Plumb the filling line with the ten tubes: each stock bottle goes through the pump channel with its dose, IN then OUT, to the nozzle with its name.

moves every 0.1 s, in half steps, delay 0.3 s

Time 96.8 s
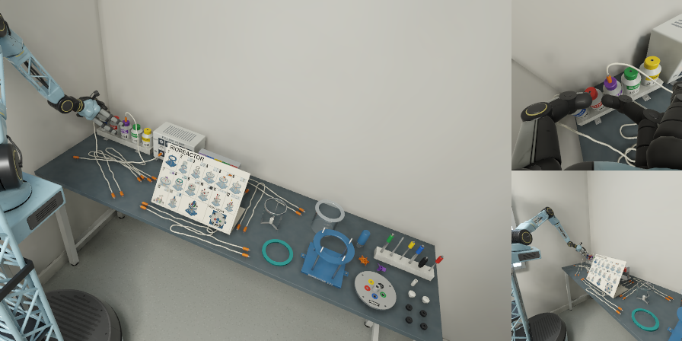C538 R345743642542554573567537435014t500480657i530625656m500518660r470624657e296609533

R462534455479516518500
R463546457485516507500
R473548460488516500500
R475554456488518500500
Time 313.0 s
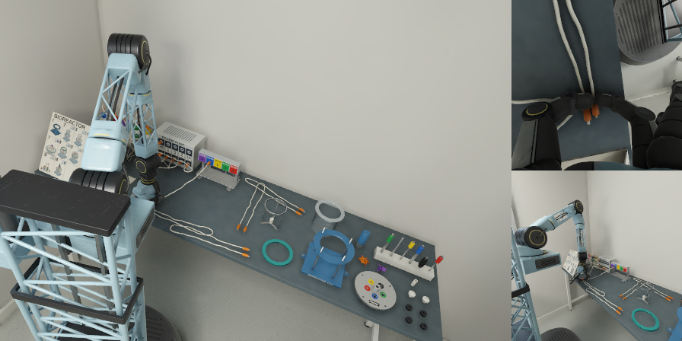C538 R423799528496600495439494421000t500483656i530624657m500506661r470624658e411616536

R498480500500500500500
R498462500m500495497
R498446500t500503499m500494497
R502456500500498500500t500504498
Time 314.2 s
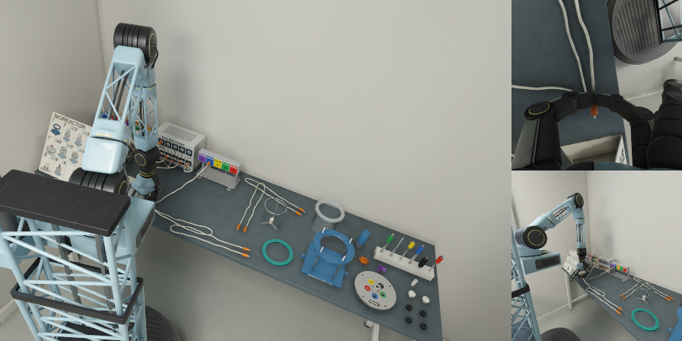C538 R422789528497600496439495421000t500484658i530615665m500505661r470619662e419605529

R510478513500508498500t500509495i500497502m500486491r500499501
R523468527499516494500
R535468541501524492500t500510495i500498501m500484490r500498501
R546472557500532490500e571486474
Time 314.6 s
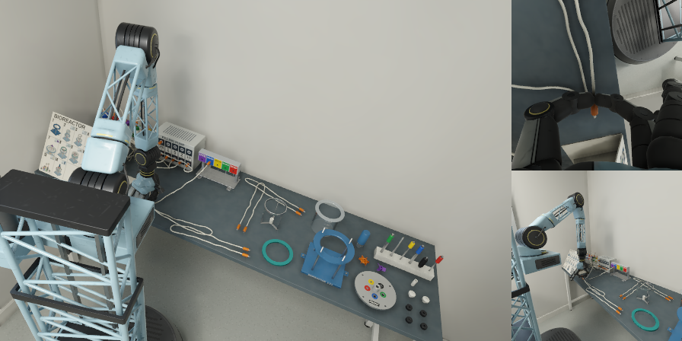C538 R423788528497600496438495421000t500484658i530614666m500505661r470619662e420604529

R554472570502538486500t500511494i500498501m500483489e542488481
R559470574501542484500t500512493m500482487r500496503e522488484
R561464573503544483500i500498502m500481487r500493504e510486484
R559460574505544483500
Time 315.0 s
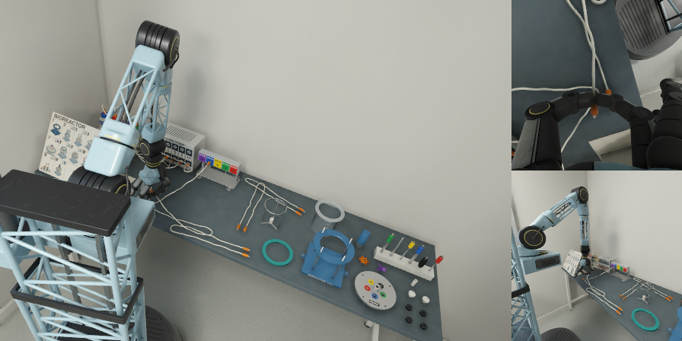C538 R431781538503600496424500435000t500484659i530612667m500505661r470616664e438599522

R559456574508542485500t500513492i500498501m500480486r500495503
R559456574508540485500t500514492i500497501m500479485
R561458573509540482500
R559458574509540482500t500515491i500499501m500477484r500498502
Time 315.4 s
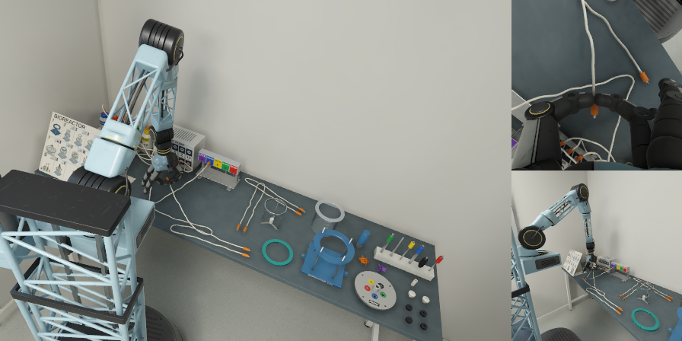C538 R444773554514599496408512463000t500485659i530610668m500505661r470609668e442597519

R559458574511540482500
R558476572512540484500t500516490i500498501m500476482r500497502
R554514568512538484500
R548544559510530486500t500517489i500498501m500475481
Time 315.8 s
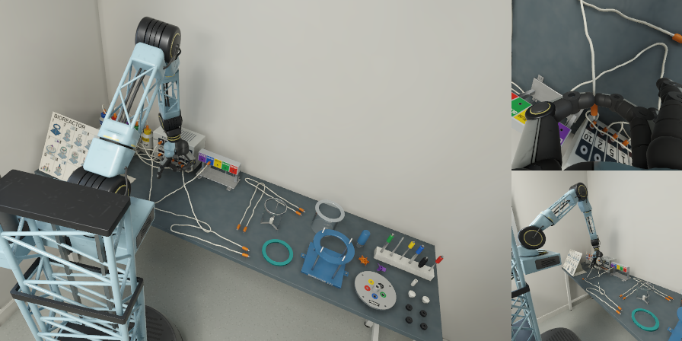C538 R456765568523597497403522490000t500485659i530607669m500505661r470608669e439595518

R539554550509518490500
R531548540505508495500i500499501m500474479r500498501
R524538533504502497500t500518488i500498501m500473479
R516524524
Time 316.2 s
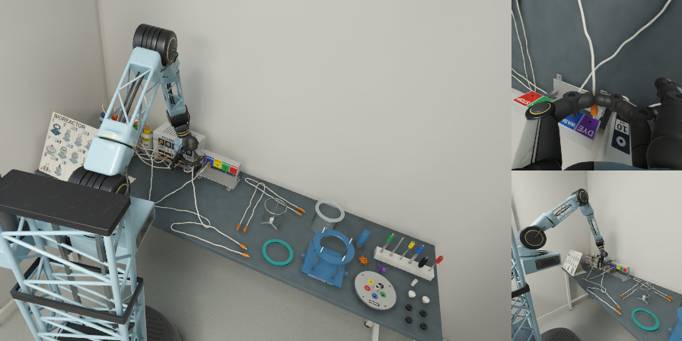C538 R469768584532595496408532520000t500485659i530605671m500505662r470605671e435602525

R506510511t500519487i500496502m500472477r500496502
Rt500518488i500495503m500473478r500494503
Rt500515490i500492504m500477483r500492504
Rt500512492i500492504m500481486r500493503
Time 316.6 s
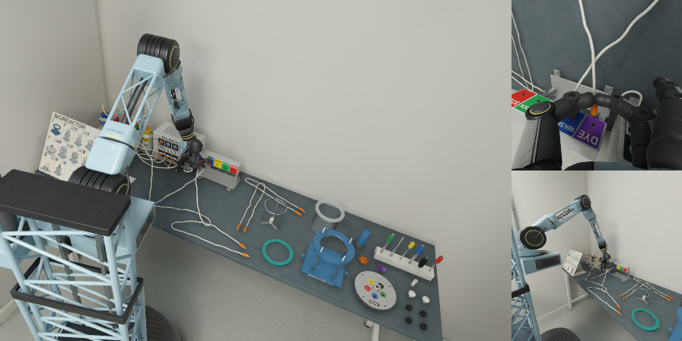C538 R473774590534594497409534523000t500485659i530603672m500505662r470604672e436612532

R500498500500502500500t500511494m500483489
R496492503498506500500t500510494i500498501m500485490
R495486507496510501500t500509495m500487491
R495484507496510499500t500508495m500488492
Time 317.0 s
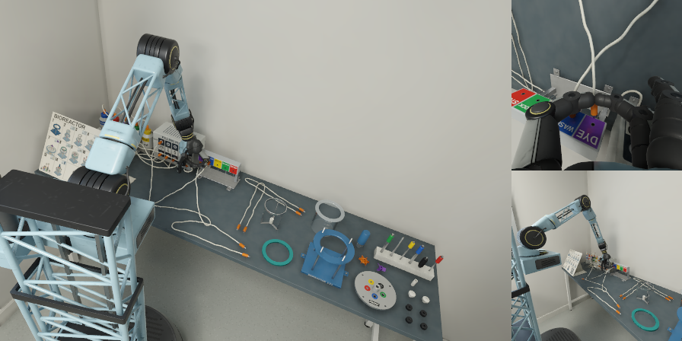C538 R473774590534594497409534523000t500485659i530595676m500505662r470595676e436612532

R495490507496508501500
R499498508498506500500t500507496m500489493
R505504507
R505508507500500500500m500490493
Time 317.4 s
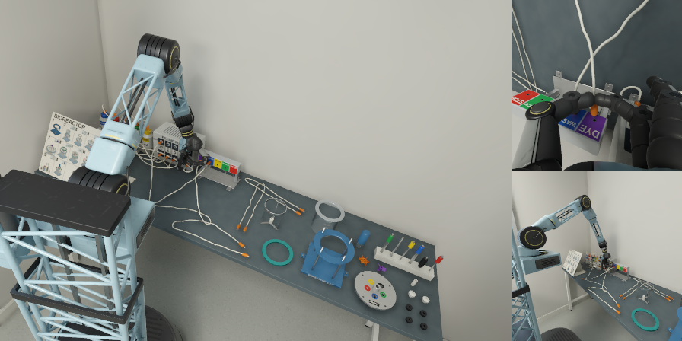C538 R472772591534594493410534528000t500485659i530594676m500505662r470594676e437612532

R504508510
R506506509
R503502508502498500500m500490494
R497496507504494499500m500489493
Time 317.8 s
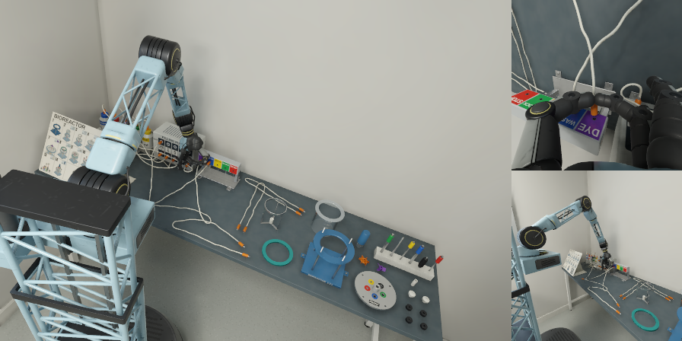C538 R473773593533594492411534529000t500485659i530594676m500505662r470594676e437614533

R493490507504490499500t500508495m500488492
R491486510504488499500t500509495m500487491r500501500
R494486511504490499500t500510494m500485490
R496490511t500511493m500484489
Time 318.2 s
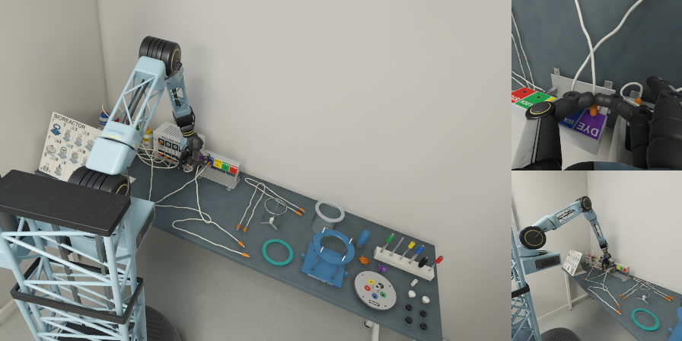C538 R473773593534594494410534527000t500485659i530594676m500505662r470594676e438614533

R498494512502496500500t500512492m500483488
hold
hold
hold
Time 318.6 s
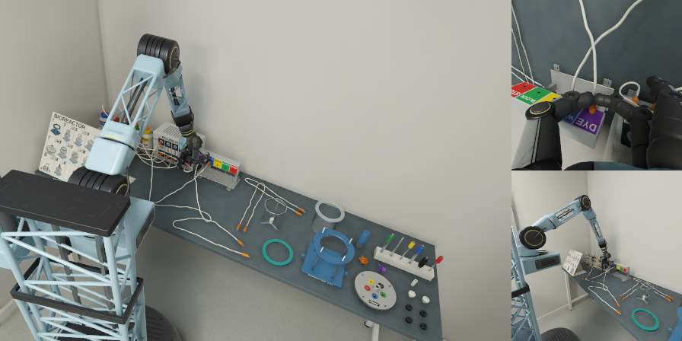C538 R472772594534594497409534523000t500484660i530594676m500505662r470595676e437612532

hold
R499494520t500518487i500503498m500475480r500502499
R500496526t500524482m500466470
R503496530t500525481i500502499m500466468r500501499
R503496534i500500501r500499500
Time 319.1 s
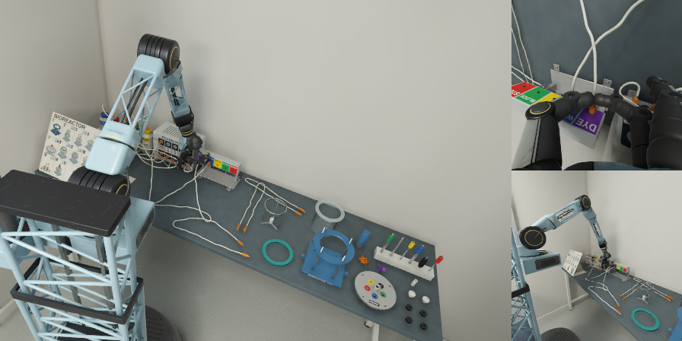C538 R472772594534594497409534523000t500484660i530594676m500505662r470595676e437612532

R503494530i500499501m500466468
R501492530i500498501
R499486531
R499480531
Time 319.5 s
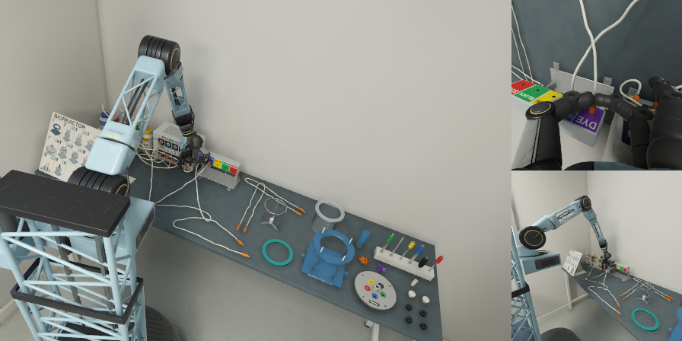C538 R473772595534594496409534523000t500485660i530597675m500505662r470596675e437613533

R501486530
R503490528
R503492528
hold
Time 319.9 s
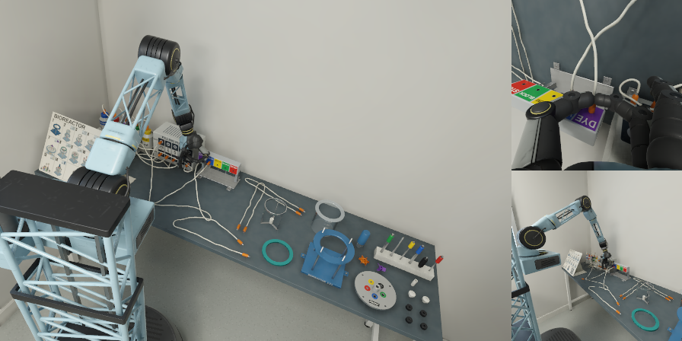C538 R472771595534594496409534524000t500485661i530595676m500505662r470595676e437613532

hold
R500496514502498500500t500523483i500503499m500469472r500502499
R500500502500498500500t500513490i500514493m500484485r500513494
R497500496500498500500t500500497i500521487m500505496r500522487
R497498496t500495498i500524484m500513498r500521487
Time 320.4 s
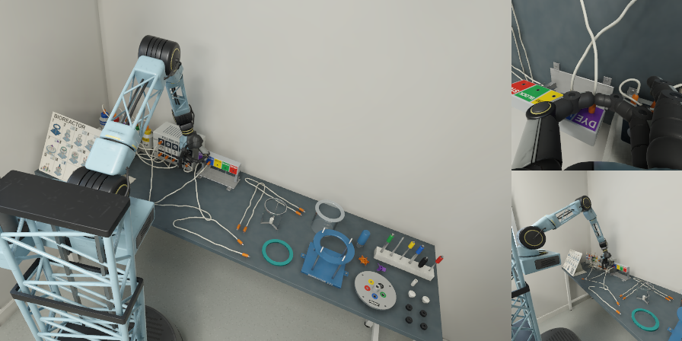C538 R472771595534594496409534524000t500485660i530595676m500505662r470595676e437613532

Ri500516489m500514499r500516489
R498498498t500494499i500510492m500511501r500511491
Rt500498500i500505496m500504501
hold
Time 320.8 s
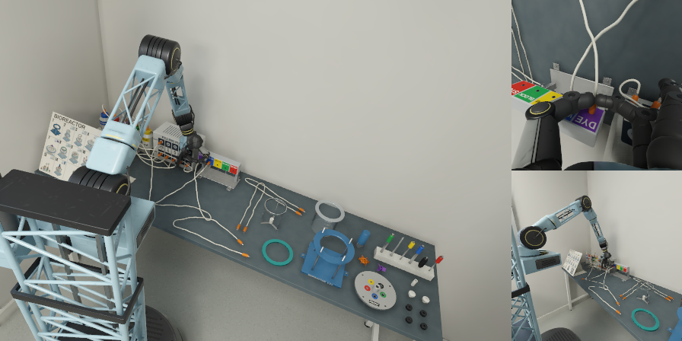C538 R472772595534594496409534524001t500484659i530614666m500508659r470613666e437613532

R498496498i500504496m500499500
R493480497i500502498m500499500
R485462494
R478444487498496500500i500503497
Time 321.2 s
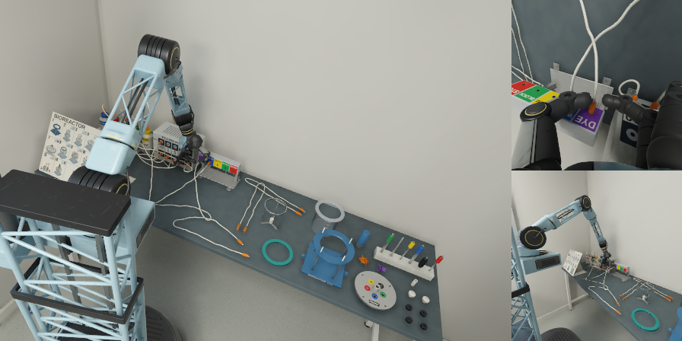C538 R472771595534594496409534523016t500480658i530622660m500519660r470623658e437612532

R470438480494490503500
R464448463489472506500
R457466448484454511500
R453494437482444513500
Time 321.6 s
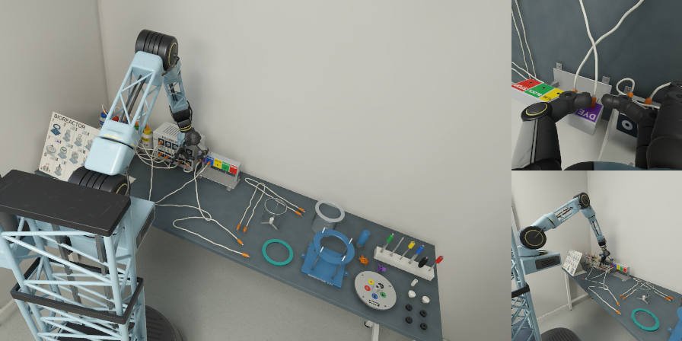C538 R469764593534594496409534522014t500480658i530622659m500518660r470624657e435607528

R451518435480442515500
R451532435480440515500
R451534435482438515500
R449532433484438517500
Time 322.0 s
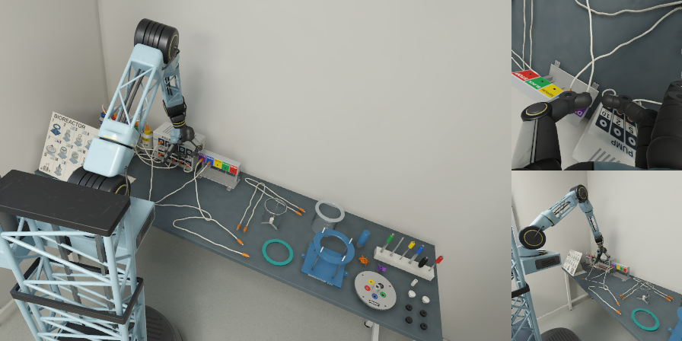C538 R461757585530595496405530497014t500480658i530622659m500518660r470624657e438597520

R449532433486440516500
R451532435488440516500
R451532435488438516500
R451532433488438516500
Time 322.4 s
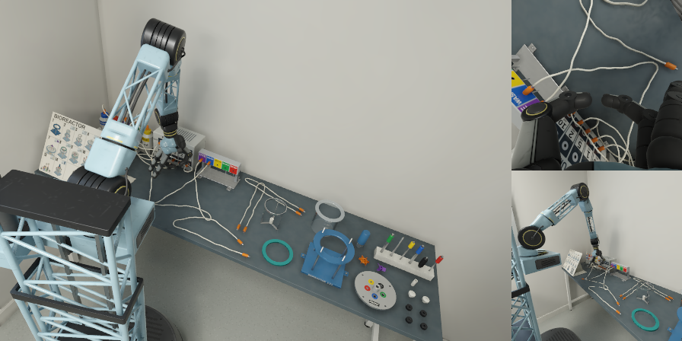C538 R449764569521598495417515446014t500480658i530622659m500518660r470624657e444596517

R451532433490438516500
R451532435492438515500
R451530437494440515500
R456528442496446515500
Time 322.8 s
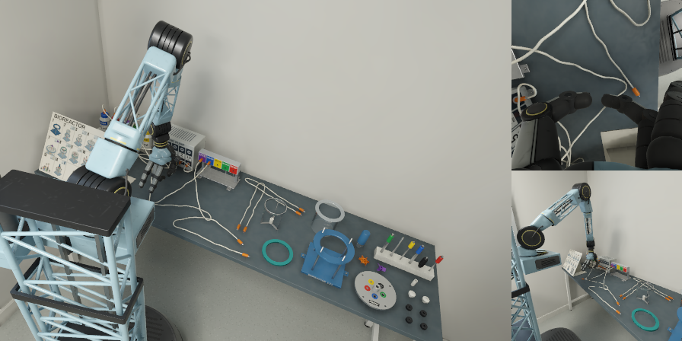C538 R438771555513599494450501414014t500480658i530622659m500518660r470624657e449597517

R462526452496454513500
R470522462498464511500
R479520471499472508500
R489512484499486504500
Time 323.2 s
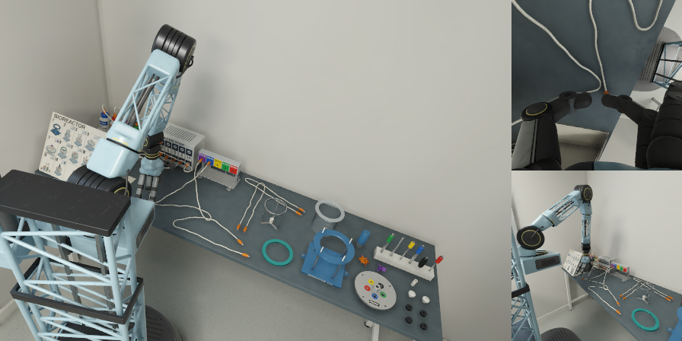C538 R428778542505600494492494400014t500480658i530622659m500518660r470624657e451600519

hold
hold
R500514500500490500500
R498530500500478500500e496526523
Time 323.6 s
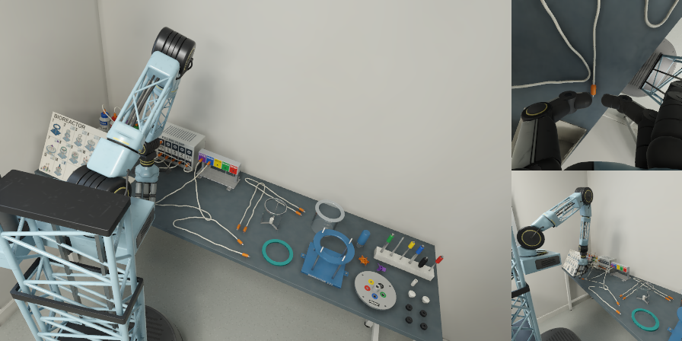C538 R423782536501600493514493401014t500480658i530622659m500518660r470624657e451603521

R498542502500470500500
R500546500500468500500
R500546500500472500500
R500546500500480500500
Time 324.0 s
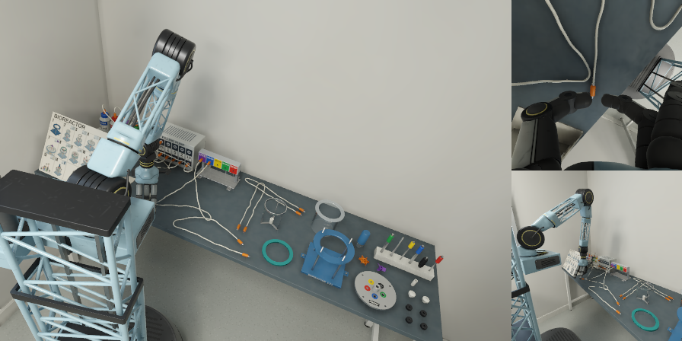C538 R422785536502600493521493403014t500480658i530622659m500518660r470624657e451606523

R500540500
R500532502502498500500t500502500i500502498m500498500
R500520500t500505500m500495500
R500510500
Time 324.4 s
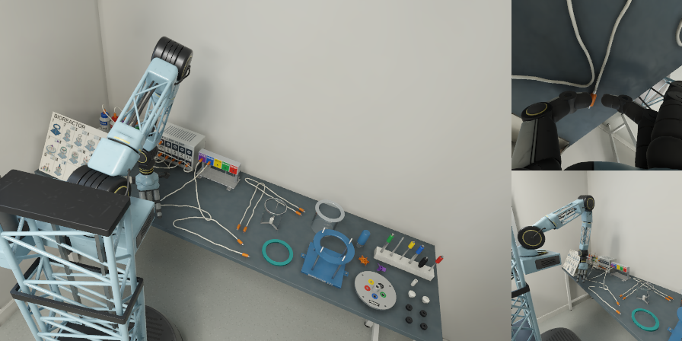C538 R422795536503600493541492409014t500480658i530622659m500518660r470624657e447614531

R502506498t500504500m500495500
Rt500503501m500495500
R500506498m500495500
Rt500497501m500499500
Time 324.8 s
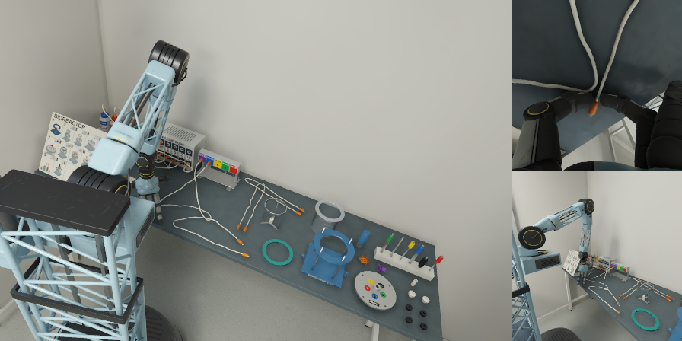C538 R422799536503600494541493409007t500484657i530622660m500514660r470624657e445618534

Rt500501500i500502498m500495498r500498502
Rt500503498i500498501m500491495r500495504
R500506498t500506498i500494505m500489494r500493506
Rt500505499i500493506m500491495r500492506
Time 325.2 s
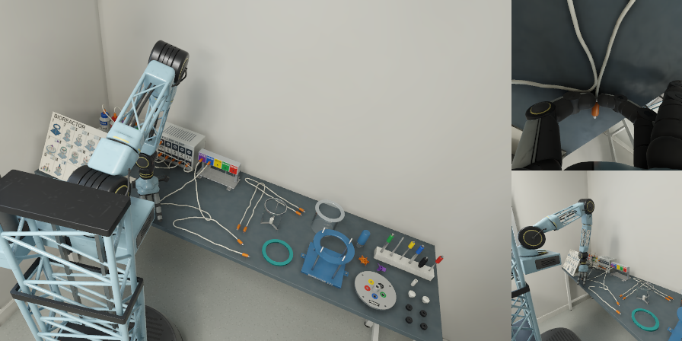C538 R422800536503600494542494409001t500486657i530621660m500511660r470624657e444618534

Rt500502500m500495497r500492506
Rt500501501i500499500m500496499r500492505
R500502498i500503498r500495504
R500490500m500496498r500499501
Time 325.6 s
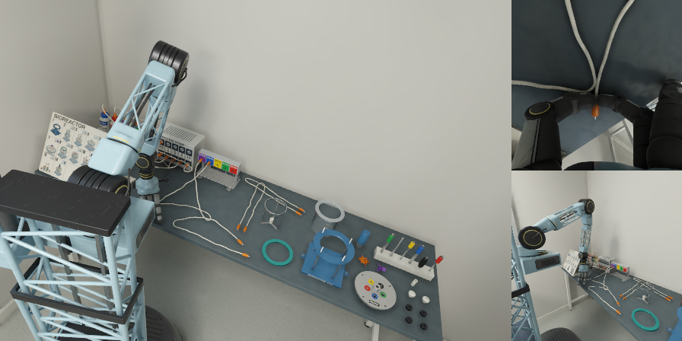C538 R422800536503600494542494409000t500486656i530615666m500509659r470618662e444618534

R500474502i500501499r500503498
R500454502t500502499i500503498m500495497r500504497
R500446500
R502462498i500501499m500496498
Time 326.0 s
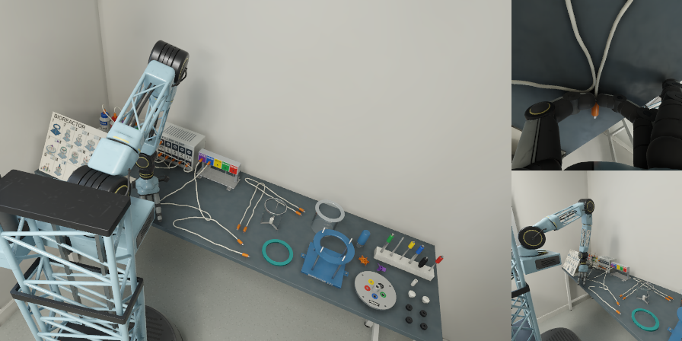C538 R422799536503600494541493409000t500486657i530616665m500509660r470612667e444618533

Ri500501499
hold
Ri500499501
R500496502500502502500r500500501
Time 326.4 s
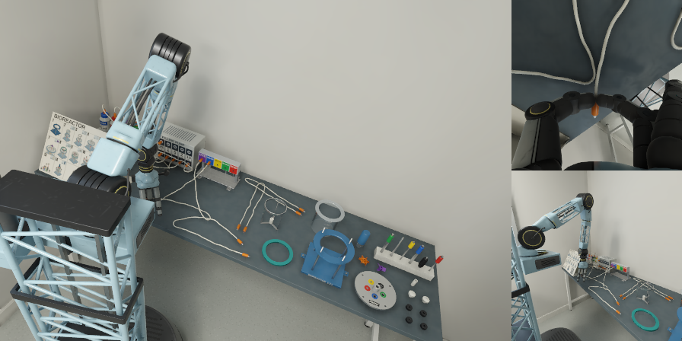C538 R422790536503600494541493409000t500486657i530618663m500509659r470615664e447609528

R500482510502510502500
R499468520502518502500i500500499
R499460533505532503500i500502498r500501499
R503462544505544503500i500501499r500503497
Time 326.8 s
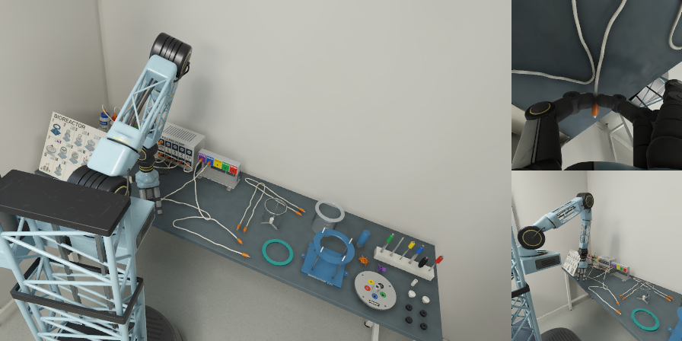C538 R422790536503600494541493409000t500486657i530618663m500509659r470615664e448609527

R503468554505554505500i500499500
R502474561507560507500i500499501r500500499
R502476564506564509500t500503499m500496498r500499501
R501474567506564509500
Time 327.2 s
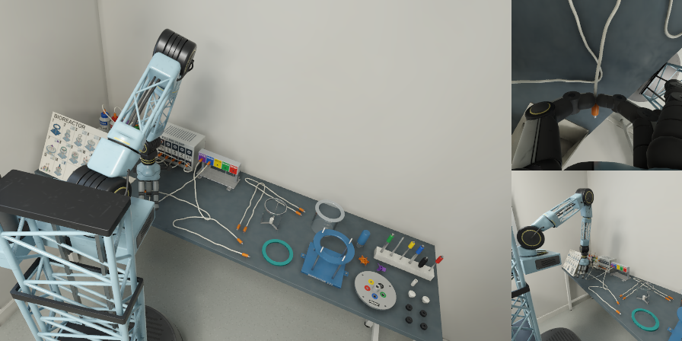C538 R422783542500600496524497403000t500486657i530617663m500509659r470616664e452604522

R503470566504564510500t500504499m500495498r500499501
R502468564504564512500t500504498i500499501m500494497r500498501
R502470564502564514500t500505498m500493496r500498501
R502474564500562514500i500498501m500492495r500499501
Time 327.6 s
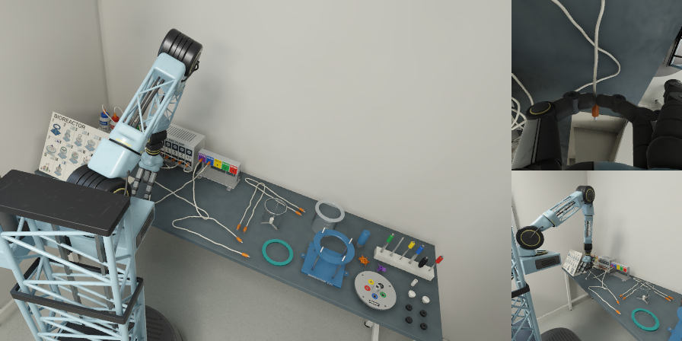C538 R423776557494600502473500404000t500486657i530617664m500508659r470617663e457602518

R500478565500562514500t500506497i500499500m500491495r500499501
R502478564500562514500i500499500m500490495
R502474564498562514500t500507496i500499501m500489494r500498501
R502470564497562517500
